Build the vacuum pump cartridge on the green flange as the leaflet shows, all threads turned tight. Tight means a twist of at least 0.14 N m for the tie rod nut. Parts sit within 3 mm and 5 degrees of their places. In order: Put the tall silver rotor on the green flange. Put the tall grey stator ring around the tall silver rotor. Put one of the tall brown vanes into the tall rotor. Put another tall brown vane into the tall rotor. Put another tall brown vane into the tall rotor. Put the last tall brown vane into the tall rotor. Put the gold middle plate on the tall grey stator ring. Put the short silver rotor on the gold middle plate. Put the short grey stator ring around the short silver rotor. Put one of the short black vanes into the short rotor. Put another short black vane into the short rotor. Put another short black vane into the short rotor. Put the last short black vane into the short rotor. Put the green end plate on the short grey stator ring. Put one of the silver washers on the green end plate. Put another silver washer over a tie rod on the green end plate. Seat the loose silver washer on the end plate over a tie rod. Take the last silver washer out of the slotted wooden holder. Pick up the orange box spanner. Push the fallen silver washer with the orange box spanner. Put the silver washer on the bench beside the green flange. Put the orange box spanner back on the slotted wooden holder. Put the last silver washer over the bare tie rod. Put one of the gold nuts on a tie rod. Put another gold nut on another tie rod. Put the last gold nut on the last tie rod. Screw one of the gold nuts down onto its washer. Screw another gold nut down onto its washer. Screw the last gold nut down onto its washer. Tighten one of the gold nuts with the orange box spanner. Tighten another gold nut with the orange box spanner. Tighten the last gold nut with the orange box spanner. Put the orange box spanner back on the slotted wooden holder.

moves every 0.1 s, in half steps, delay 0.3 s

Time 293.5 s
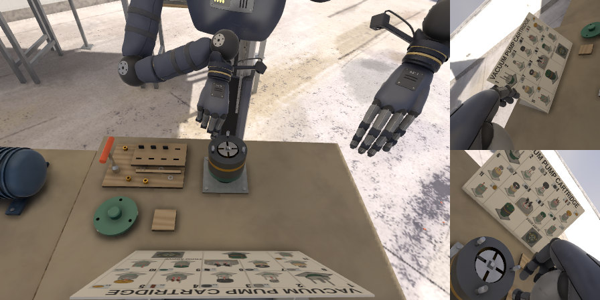C549 R497621374483598492498492400006t515532625i515561626m506544574r490540566l479539559e431606427 L583586346500600500562500578096t515526614i521379615m504379616r488378612l472383593e650534426

R401540526501498502500
R403540527
R404540529
R407542527500498500500e424434573
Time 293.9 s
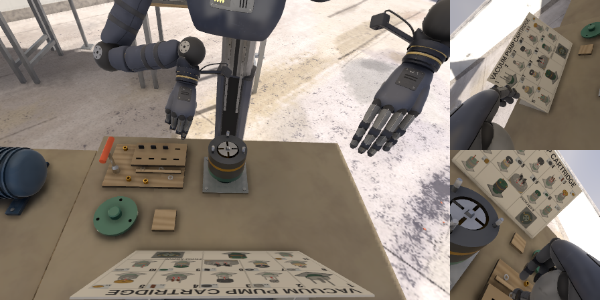C549 R472631381483598492500492400005t515532625i515561626m506544574r490540566l479539559e409601444 L583586346500600500562500578096t515526614i521379615m504379616r488378612l472383593e650534426

R411544526
R427548521502498499500
R445550515
R467548508
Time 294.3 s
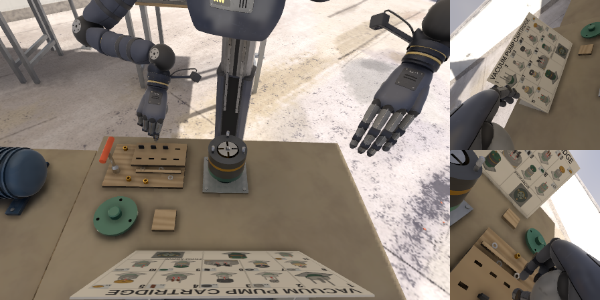C549 R454639386483598492501492400005t515532625i515561626m506544574r490540566l479539559e392588461 L583586346500600500562500578096t515526614i521379615m504379616r488378612l472383593e650533426

R483544504
R494536502
R500526500
R501516502
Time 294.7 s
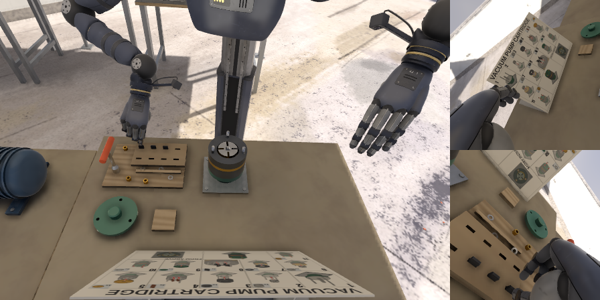C549 R443651389483598493502493400005t515532625i515561626m506544574r490540566l479539559e390584467 L583586346500600500562500578096t515526614i521379615m504379616r488378612l472383593e650534426

hold
hold
hold
hold
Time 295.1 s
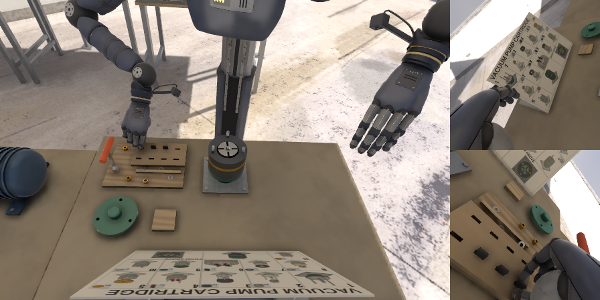C549 R443654389483598493502493400005t515533624i515561626m506544574r490540566l479539559e391585467 L583586346500600500562500578096t515526614i521379615m504379616r488378612l472383593e650533426

Rt501505500i501494500
hold
Rt501506500i501493500
Rt501506500i501493500
Rt500506499i500498499
Rt500503499i500495499
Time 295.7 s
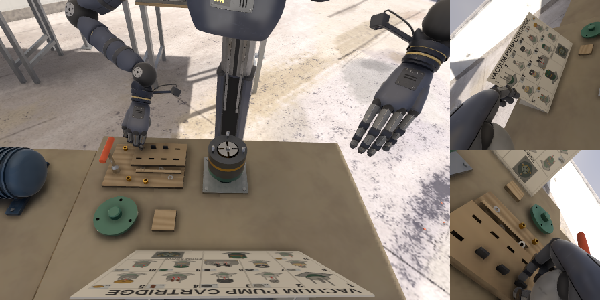C549 R443654389483598493502493400000t515536625i516557626m506544574r490540566l479539559e391585467 L583586346500600500562500578096t515526614i521379615m504379616r488378612l472383593e650534426

Rt501506497i501492497m500500499r500500499l500501499
Rt501507497m500500497r500500497l501501498
R500496500t501507498l501501497
R500482500m500500497r500500497
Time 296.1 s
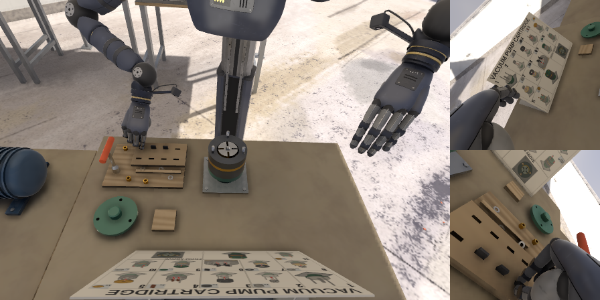C549 R443654389483598493502493400000t514538625i516554626m506544574r490540566l479539559e391585467 L583586346500600500562500578096t515526614i521379615m504379616r488378612l472383593e650534426

R500466500t501505499i501493498m500500497r500500497l500500498
R500454500m500500497r500501498l500501498
R500442500i501494498
R500428500e482470488
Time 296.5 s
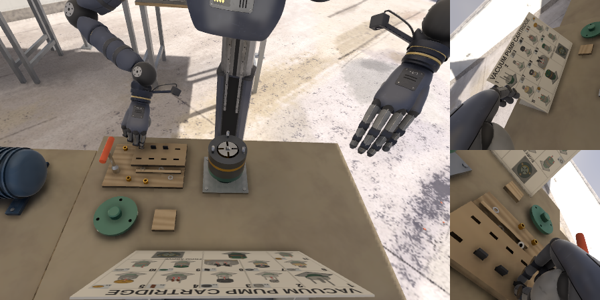C549 R443651389483598493502493400000t515538624i516554626m506544570r490540562l479540556e390584467 L583586346500600500562500578096t515526614i521379615m504379616r488378612l472383593e650534426

R513420494
R537422487
R566432479500502500500
R586454470498502501500
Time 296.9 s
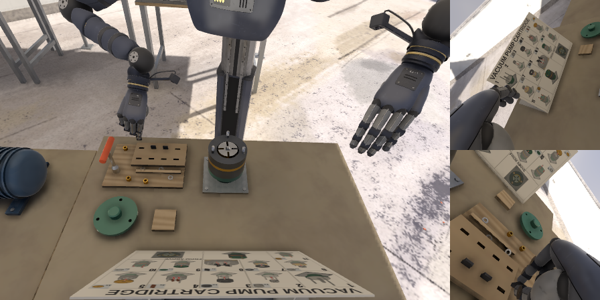C549 R444635389483598492502493400000t515538625i516554626m507544568r490541561l479541554e387579464 L583586346500600500562500578096t515526614i521379615m504379616r488378612l472383593e650534426

R598470467498502501500
R600476466e589566403
R600476466498502501500e595550404
R600478466498504501500e601540410
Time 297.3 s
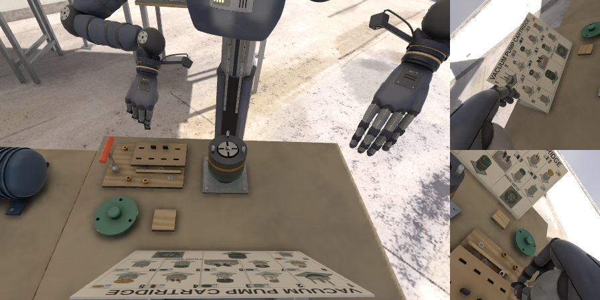C549 R459625384483598492501492400000t515538625i516554626m507544568r490541561l479541554e399593448 L583586346500600500562500578096t515526614i521379615m504379616r488378612l472383593e650534426

R601478468e604530418
R601476468497502499500e604518425
R597476468497502499500e600508434
R589478471e594500446
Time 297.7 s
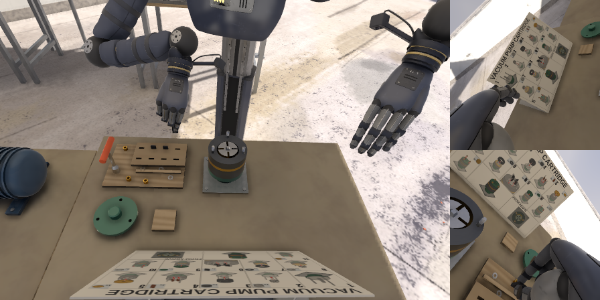C549 R481620376482598492499491400000t515538625i516554626m507544568r490541561l479541554e421602428 L583586346500600500562500578096t515526614i521379615m504379616r488378612l472383593e650534426

R575486476499502498500e577498460
R555502482e555498477
R534514489
R514522495
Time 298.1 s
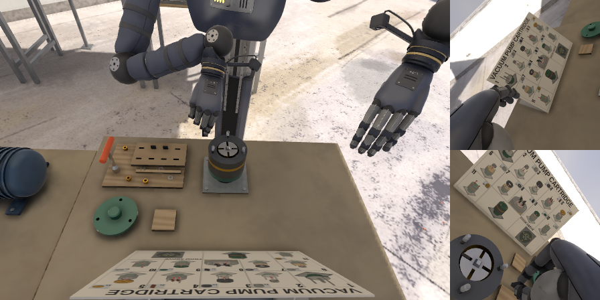C549 R504615369482598491497490401000t515538625i516554626m507544568r490541561l479541554e441602416 L583586346500600500562500578096t515526614i521379615m504379616r488378612l472383593e650534426

R503522501
R498512501
R498504501
hold
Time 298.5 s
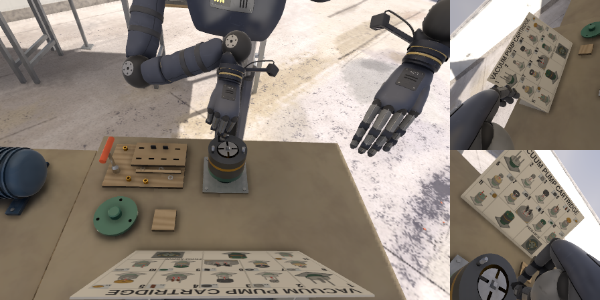C549 R508618368482598491497490401000t515538625i516554626m507544568r490541561l479541554e445603416 L583586346500600500562500578096t515526614i521379615m504379616r488378612l472383593e650534426

hold
hold
R501506497511498502500
R500512493521496503500
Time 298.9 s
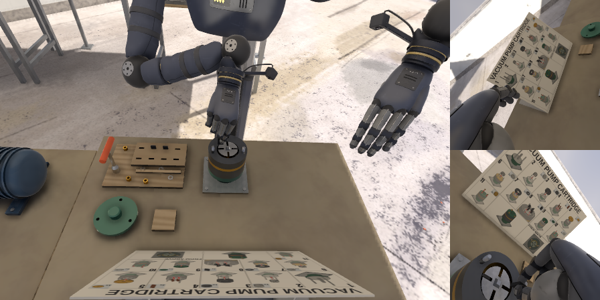C549 R508619368483598490497490401000t515538625i516554626m507544568r490541561l479541554e444604416 L583586346500600500562500578096t515526614i521379615m504379616r488378612l472383593e650534426

R501514494518496502500
R501514497
R500514500
R498510501
